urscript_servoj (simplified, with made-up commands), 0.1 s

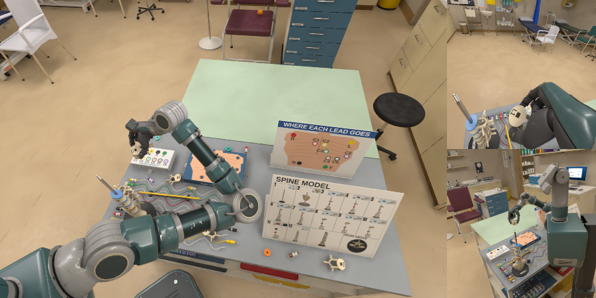R joints -27 66 58 124 106 -83 21, 359 -311 366, -7 49 -87, 99 17 1, 23, tips 16 21 124, 16 72 126, 6 45 63, -10 43 56, -22 42 50. Torso joints 760. Base. Camera -174 -336 969, 50 -29 -82, -55 -83 -5
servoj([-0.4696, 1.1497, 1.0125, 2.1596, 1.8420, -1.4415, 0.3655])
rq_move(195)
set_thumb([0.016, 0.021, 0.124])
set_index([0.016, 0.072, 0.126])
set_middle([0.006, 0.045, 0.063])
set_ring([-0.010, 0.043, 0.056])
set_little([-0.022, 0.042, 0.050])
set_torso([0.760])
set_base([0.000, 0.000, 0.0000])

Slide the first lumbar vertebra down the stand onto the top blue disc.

servoj([-0.4224, 1.3823, 0.8690, 2.1147, 2.0985, -1.3433, 0.1936])
rq_move(235)
set_thumb([0.018, 0.042, 0.119])
set_index([0.018, 0.051, 0.120])
set_little([-0.021, 0.041, 0.051])
